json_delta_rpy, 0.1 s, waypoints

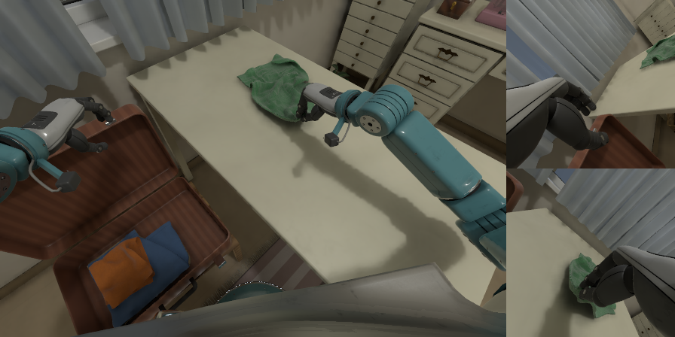R 558 -214 875, 35 13 -93, 87 32 37, 0, tips 15 38 125, 21 50 126, 4 47 124. L 517 248 943, 46 -10 -88, -86 19 -47, 44, tips 15 -17 124, 21 -76 126, 4 -76 125. Base. Head -10 58. Camera 164 -12 1279, 52 -9 -85, -17 -99 0

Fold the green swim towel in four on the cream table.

{"right": {"position": {"x": -0.5, "y": 0.1, "z": 0.3}, "rotation": {"roll": 0.0, "pitch": -0.1, "yaw": -0.5}, "grip": 0.01, "thumb": {"thumb_x": 5.5, "thumb_y": 39.9, "thumb_z": -22.2}, "index": {"index_x": -3.6, "index_y": -28.7, "index_z": -15.8}, "middle": {"middle_x": 1.6, "middle_y": -10.3, "middle_z": -6.3}}, "left": {"position": {"x": 0.0, "y": 0.2, "z": 0.6}, "rotation": {"roll": 0.0, "pitch": 0.4, "yaw": -0.6}, "thumb": {"thumb_x": -0.1, "thumb_y": 0.1, "thumb_z": -0.5}, "index": {"index_x": 0.1, "index_y": -0.6, "index_z": 0.0}, "middle": {"middle_x": 0.0, "middle_y": -0.7, "middle_z": 0.0}}, "base": {"forward": -17.9, "left": 13.7, "turn_left": -11.6}, "head": {"pan": 0.1, "tilt": -0.8}}
